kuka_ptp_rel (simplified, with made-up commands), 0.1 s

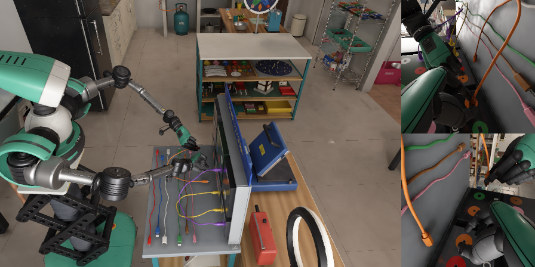R joints 87 13 -115 66 5 -9 27, 669 64 849, 81 1 -58, -1 100 1, 10, tips 15 29 124, 15 65 125, 6 43 74, -10 41 66, -21 39 60. L joints 94 56 -118 90 -10 8 31, 618 206 866, 77 1 -64, -1 100 -1, 2, tips 15 -34 124, 16 -58 126, 7 -45 63, -10 -43 56, -22 -42 51. Torso joints 263. Base. Camera 568 -888 1840, 5 78 -62, 100 -5 2

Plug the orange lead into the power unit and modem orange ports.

R: PTP_REL {A1 0.00, A2 0.72, A3 -0.03, A4 1.04, A5 -0.06, A6 -0.31, A7 -0.03}
R: GRIP(9.8)
L: PTP_REL {A1 3.57, A2 -0.84, A3 -3.46, A4 0.14, A5 0.41, A6 0.67, A7 2.48}
L: GRIP(0.0)
L: SET_thumb({thumb_x 1.4, thumb_y 0.9, thumb_z 1.0})
